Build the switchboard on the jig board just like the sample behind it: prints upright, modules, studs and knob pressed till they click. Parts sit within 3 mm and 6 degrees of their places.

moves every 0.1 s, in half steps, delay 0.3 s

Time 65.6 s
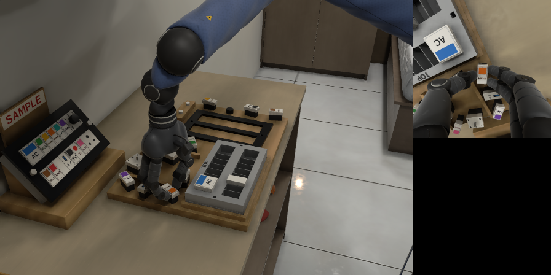C532 R475656448501600500425501433020t500478676i515520679m485521678e553540521

hold
Rm500495499
Rt500506498
R501496499i500494498m500494498
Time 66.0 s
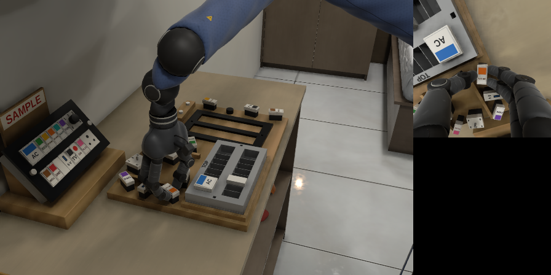C532 R475656448500600500425500433018t500479676i515520678m485520678e553540521

R503486500500494500500
R506472500500484500500
R513446504499462501500e523456495
R520426509500438500500e537434495
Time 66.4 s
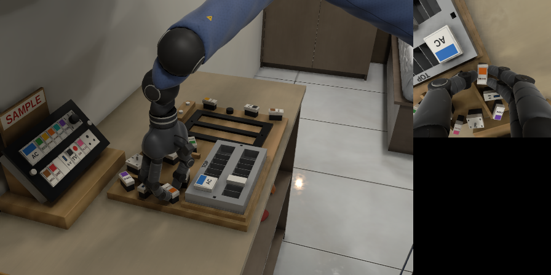C532 R475656448501600500425500433018t500480676i515520678m485520678e553540521

R525428515500418500500e540432495
R528450515500406500500e538442496
R527476516500402500500e534454498
R527492516500402500500e528460498
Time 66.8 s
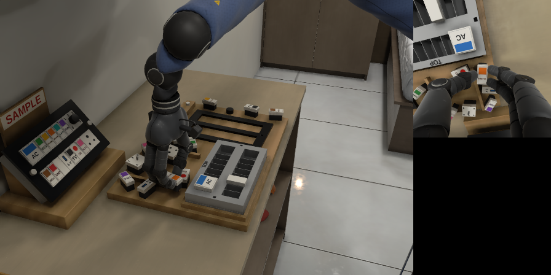C532 R478643450500600500455500411018t500480676i515520678m485520678e561526521

R528498515500402500500e527462496
R528496515500402500500e528464495
R529496513500402500500e528466492
R529496513499402499500e528466489
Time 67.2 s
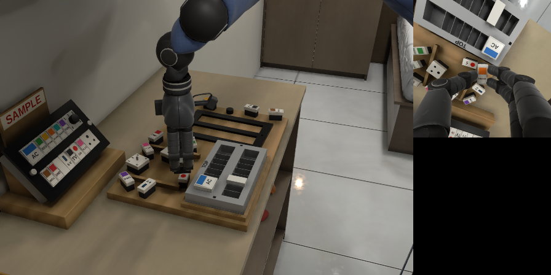C532 R484639454499600500527500404018t500480676i515520678m485520678e570515521

R529498516499400499500e530466488
R529498516500400500500
R529498516500402500500
R528496515500402500500e529468481
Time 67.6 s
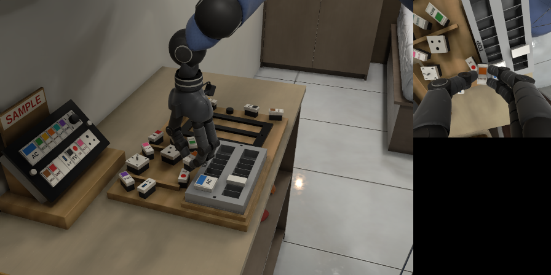C532 R489639457500600500581500441018t500480676i515520678m485520678e575509520

R528496515500402500500e530466476
R528496515500402500500e530470476
R528498515499400499500e529472475
R528498515499404499500e526476481
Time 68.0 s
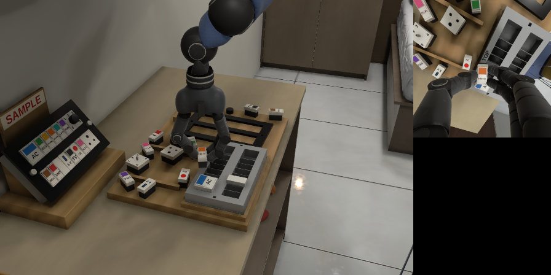C532 R495639461500600500599500513018t500480676i515520678m485520678e583501517

R524496513500418500500e511492512
R521502510500434500500e494510539
R511510506500458500500e484520538
R506520500500480500500e478522524
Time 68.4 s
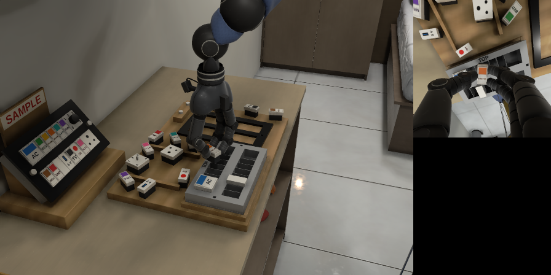C532 R502639465500600500558500582018t500480676i515520678m485520678e591493513

R503520497e476522518
R503514497e478520518
Re486516511
R501500499
